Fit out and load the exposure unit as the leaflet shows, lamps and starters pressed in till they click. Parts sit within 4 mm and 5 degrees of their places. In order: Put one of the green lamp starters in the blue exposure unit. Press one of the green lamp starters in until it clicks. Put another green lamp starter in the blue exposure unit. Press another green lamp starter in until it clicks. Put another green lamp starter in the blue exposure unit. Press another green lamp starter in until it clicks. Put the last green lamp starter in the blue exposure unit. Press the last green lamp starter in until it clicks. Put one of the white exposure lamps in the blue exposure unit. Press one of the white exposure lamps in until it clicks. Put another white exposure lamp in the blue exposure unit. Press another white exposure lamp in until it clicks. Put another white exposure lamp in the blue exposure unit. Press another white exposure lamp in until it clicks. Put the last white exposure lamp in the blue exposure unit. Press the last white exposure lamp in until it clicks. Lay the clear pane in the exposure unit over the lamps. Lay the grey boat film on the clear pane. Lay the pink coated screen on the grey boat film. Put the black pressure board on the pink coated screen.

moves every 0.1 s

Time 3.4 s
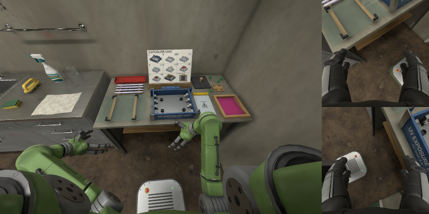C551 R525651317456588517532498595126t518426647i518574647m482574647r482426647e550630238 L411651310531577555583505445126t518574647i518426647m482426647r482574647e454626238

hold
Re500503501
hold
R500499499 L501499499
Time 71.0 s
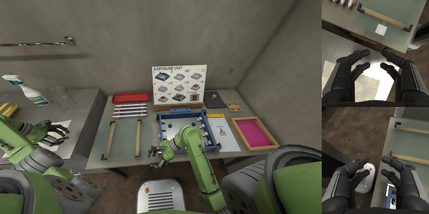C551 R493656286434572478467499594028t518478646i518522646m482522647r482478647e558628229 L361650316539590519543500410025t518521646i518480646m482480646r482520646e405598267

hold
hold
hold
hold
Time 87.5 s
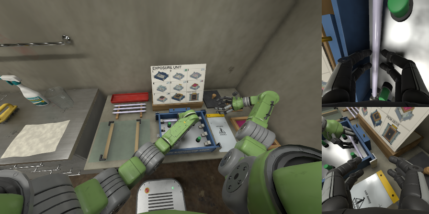C551 R605649372431564533543500590062t518461646i518539647m482539647r482461647e595602295 L541682364496587549507550413018t519519646i518485645m482485645r482517645e490618278

Lt500478490i500527486m500528485r500470485
L499498498t500505503i500490504m500490504r500510504
Lt500505503i500493505m500496503r500504503
Lt500492497i500511496m500514494r500486494
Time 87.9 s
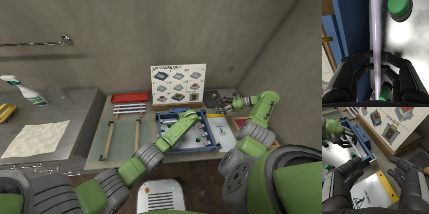C551 R604649372431564533543500590062t518461646i518539647m482539647r482461647e595602294 L541682363496587549507550413006t519513645i518490644m482490644r482511644e490618277

L499498499t500502501i500497502m500498501r500502501
Lt500493498i500510496m500510496r500490496
Lt500486494i500518490m500520489r500480489
Lt500504502i500492503m500492503r500507503
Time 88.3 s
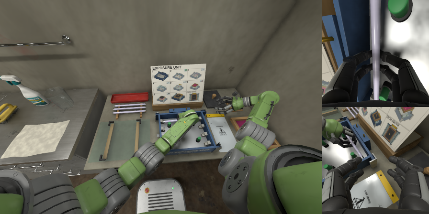C551 R604649372431564533543500590062t518461646i518539647m482539647r482461647e595602294 L541681364496587549507550413000t519507644i518496642m482495643r482506643e490618278

Lm500491504
L499498498i500490504
L499496498
L499495498
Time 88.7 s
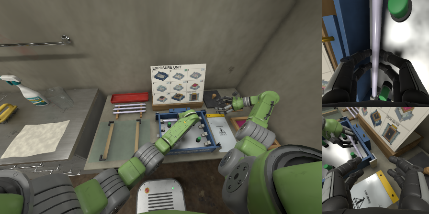C551 R604649372431564533543500590062t518461646i518539647m482539647r482461647e595602294 L541681363496587549507550413011t519514646i518487646m482487647r482514646e490618277

L499496499
hold
hold
hold
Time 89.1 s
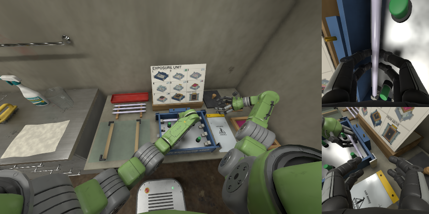C551 R604649372431564533543500590062t518461646i518539647m482539647r482461647e595602294 L541680363496587549507550413012t519514646i518486646m482486647r482514647e490618277

L499498500
L499497501
L499494501
L499492500
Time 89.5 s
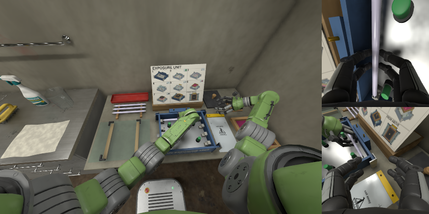C551 R604649372431564533543500590062t518461646i518539647m482539647r482461647e595602294 L541679364496587549507550413012t519514646i518486646m482486647r482514647e490617278

L499491499
L499492499
L499495499
hold
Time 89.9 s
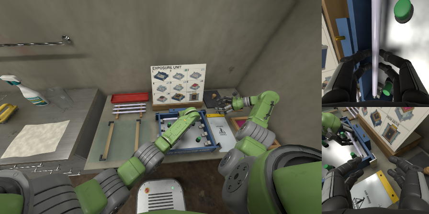C551 R604649372431564533543500590062t518461646i518539647m482539647r482461647e595602294 L541676364496587549507550413012t519514646i518486646m482486647r482514647e490617278

L499499499
hold
Re501494502 Li500499500e502492501
L499502498
L498505497
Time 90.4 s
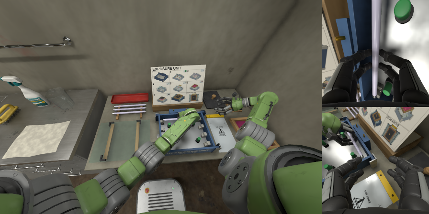C551 R605650372431564533543500590062t518461646i518539647m482539647r482461647e595603295 L541679364496587549507550413012t519514646i518486646m482486647r482514647e490617278

L498510496
L499509497
L499508498
L499505498t500503500i500497500m500496500r500503500
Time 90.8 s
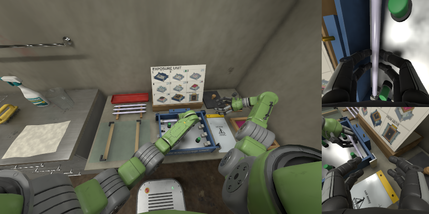C551 R605650372431564533543500590062t518461646i518539647m482539647r482461647e595603294 L541683363496587549507550413013t519514646i518485646m482486647r482514647e490618277

Lt500504500r500504500
L499500499500501500500
hold
L499499499500500500500
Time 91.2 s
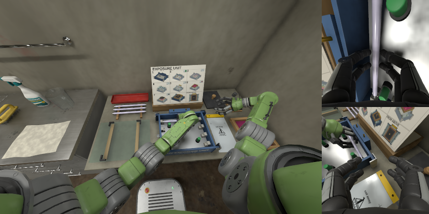C551 R604650372431564533543500590062t518461646i518539647m482539647r482461647e595603294 L541683363496587549506549413019t519518646i518482647m482482647r482518647e490618278

L500497498
L500495496i500499500m500499500
L500492496498499499500
L499491495494499499500t500498500i500503500m500503500r500497500
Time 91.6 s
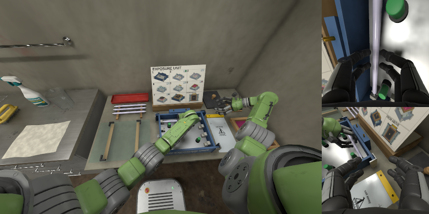C551 R604650372431564533543500590062t518461646i518539647m482539647r482461647e595603295 L542681362496588547507548412020t519518646i518482647m482482647r482518647e490618277

L499489497490500499500t500496500i500505500m500505500r500495500
L499489498487500499500m500505500r500495500
L499491500486500499500t500496500i500505500m500505500r500495500
L499494501487500499500t500496501i500505500m500505500r500495500
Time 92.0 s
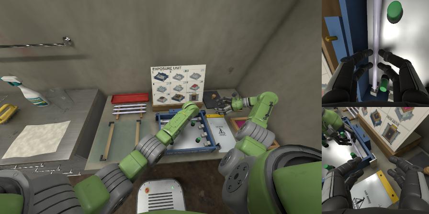C551 R605650372431564533543500590062t518461646i518539647m482539647r482461647e595603294 L541678362497595531507531405009t519513646i518487647m482487647r482512647e492611283

L499496500492500499500t500496501i500505500m500505500r500495500
L498498499t500495500i500505500m500506500r500495500
L498501498t500494500i500505500m500506500r500495500
L498503499500500500500t500498499i500501499m500502499r500498499
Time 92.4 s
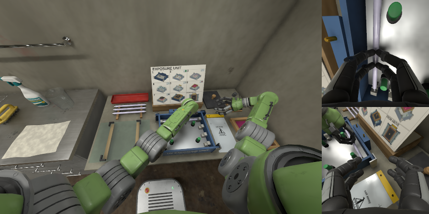C551 R604650372431564533543500590062t518461646i518539647m482539647r482461647e595603294 L541678362498597526508526404000t519507647i518493647m482493647r482507647e492607287

L498506499t500488495i500516492m500517492r500483492
L497510499t499484491i500524487m500524486r500476486
L497513498t500489495i500517492m500518491r500482491
L496516498t500495498i500510496m500511495r500488495
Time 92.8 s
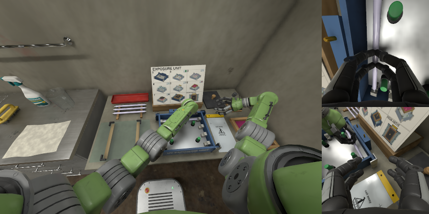C551 R605650372431564533543500590062t518461646i518539647m482539647r482461647e595603296 L542679363498596527508527404000t519504645i518493646m482493647r482508647e493608289

L496518498t500496499i500509497m500510496r500489496
L496519499
hold
hold
L497509498499500500500
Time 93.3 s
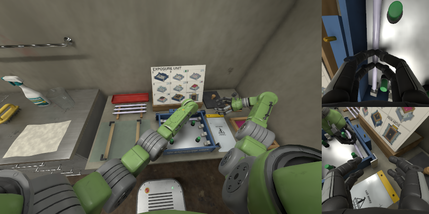C551 R605650373431564533543500590062t518461646i518539647m482539647r482461647e596603297 L542679364498596527508528404000t519505646i518493646m482492646r482508647e494607290

L499500498502500501500r500490496
L499498497506500501500t500500499i500505498m500505498r500495498
L499498495510500500500t500508500i500495499m500495499r500504499
L499500494513501500500t500513500i500489500m500487501r500510500
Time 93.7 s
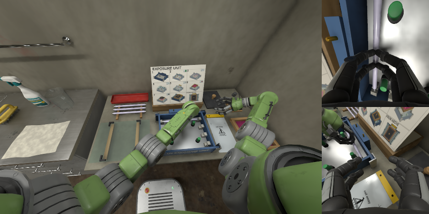C551 R604650372431564533543500590062t518461646i518539647m482539647r482461647e595602294 L541678361497594534508535406000t519507646i518493646m482494646r482508647e491611282

L499501495513501501500i500488501m500487501r500511500
L499502497511500501500
L500504499508500500500i500496500
L499506502505500500500t500501500
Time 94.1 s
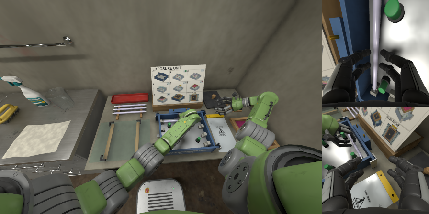C551 R605650372431564533543500590062t518461646i518539647m482539647r482461647e595603295 L542679361496587549507549413021t519518646i518482647m482481647r482518647e489617277

L499507503
L499505502
Lt500497500i500503500m500503500r500497500
L499501499t500496499i500506498m500507498r500494498
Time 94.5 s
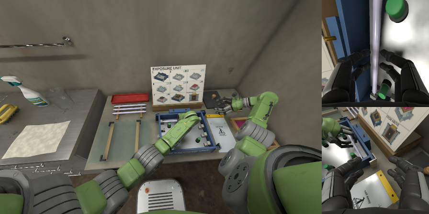C551 R604650372431564533543500590062t518461646i518539647m482539647r482461647e595603294 L541681362496586550507550414021t519518646i518481646m482481647r482518647e489618276

Lt500482493i500525489m500526488r500475489
L499501500t500498500i500502500m500502500r500498500
Lt500490496i500515494m500516493r500485494
L499498499t500481491i500527486m500528485r500472485
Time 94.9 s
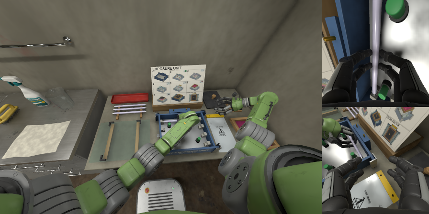C551 R605650372431564533543500590062t518461646i518539647m482539647r482461647e595603295 L542682363496586550507550414012t519514646i518486645m482486646r482514645e489618277

L499496500t500478488i500531482m500532481r500468481
Lt500481490i500528484m500529484r500471484
Lt500483491i500525486m500526486r500474486
L499496499t500484492i500524488m500524487r500475487
Li500523488m500523488r500476488
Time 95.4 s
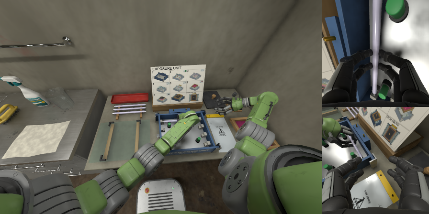C551 R604650372431564533543500590062t518461646i518539647m482539647r482461647e595603294 L541682362496587550507550414010t519513645i518488645m482488645r482513645e489618276

Lt500488495i500517492m500518492r500482492
L499497499t500496499i500506498m500506498r500493498
L499498498t500501500i500499500m500499500r500501500
Li500499500m500499500
Lt500501499i500498499m500498499r500501499
L498494495t500501499i500498499m500498499r500501499
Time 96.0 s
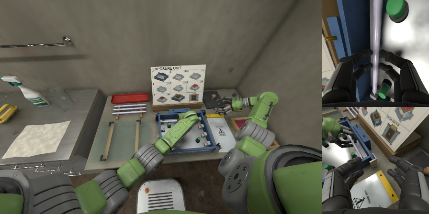C551 R604650372431564533543500590062t518461646i518539647m482539647r482461647e595603294 L542681362496586550507550414014t519516646i518486645m482486645r482516646e489618276

L496486492i500498500m500498500
L487477491499500500500t500502500i500497501m500497501r500502500
L477470494t500502501i500496501m500496501r500503501
L463471501498500500500t500503501i500496501m500496501r500503501
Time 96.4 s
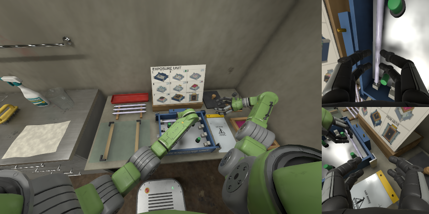C551 R604650372431564533543500590062t518461646i518539647m482539647r482461647e595603294 L537672360496587550507550414019t519518645i518483645m482483646r482518645e484618273

L453475507i500497501
L447479511498499500500
L446480512498499501500
L447481512498499501500e480501502
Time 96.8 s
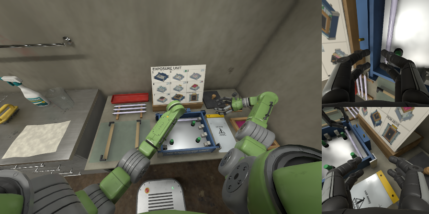C551 R605650372431564533543500590062t518461646i518539647m482539647r482461647e595603295 L516663364497588547507547412023t519520646i518480646m482480646r482519646e474619272

L447483511498500500500e481500503
L447487511497500500500e482500503
L446492511m500499500
L446499511498499501500
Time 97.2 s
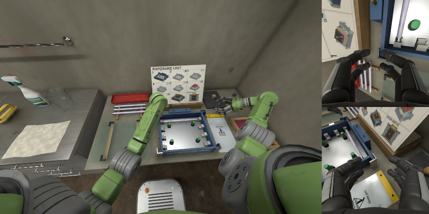C551 R605650372431564533543500590062t518461646i518539647m482539647r482461647e595603295 L494657369497590544507545411023t519520646i518480646m482480646r482519646e466619272

L446505512498499500500
L446511512498499500500
L447515511498500500500
L447517511
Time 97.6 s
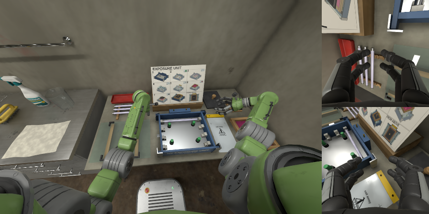C551 R605650372431564533543500590062t518461646i518539647m482539647r482461647e595602294 L472661375497591541508541409023t519520646i518480646m482480646r482519646e458620274

L448518511499500500500
L448519510498499500500
L449520510
L452521510499500501500
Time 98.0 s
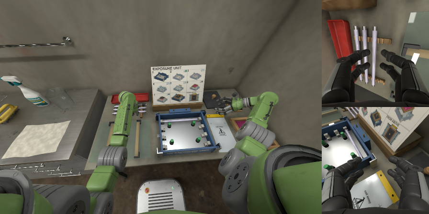C551 R605650372431564533543500590062t518461646i518539647m482539647r482461647e595603294 L450670380497592539508539408023t519520646i518480646m482480646r482519646e451621278

L456521509499500501500
L467516507
L479510504500499500500
L490504501
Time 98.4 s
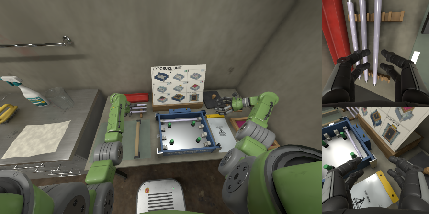C551 R605650372431564533543500590062t518461646i518539647m482539647r482461647e596602294 L436677383497593537508538408023t519520646i518480646m482480646r482519646e446621282

L497501499500500500500
hold
hold
hold
hold
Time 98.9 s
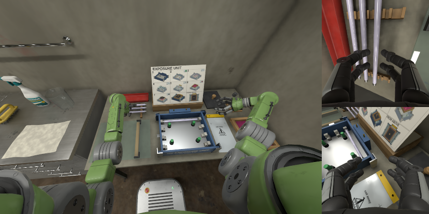C551 R605650372431564533543500590062t518461646i518539647m482539647r482461647e596602294 L435678383497593537508537408023t519520646i518480646m482480646r482519646e446621283

L499501500
L499504500
L499509502
L499513503500501500500
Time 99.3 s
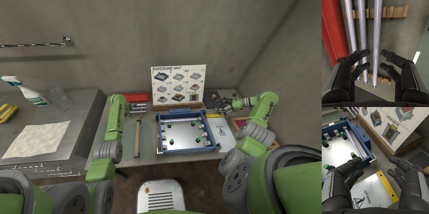C551 R605650372431564533543500590062t518461646i518539647m482539647r482461647e596602294 L435681384497593537508537408023t519520646i518480646m482480646r482519646e446621284

L498515504
L498513504t500498500i500502500m500502500r500498500
L498510503t500496500i500504500m500504500r500496500
L499506501i500504500
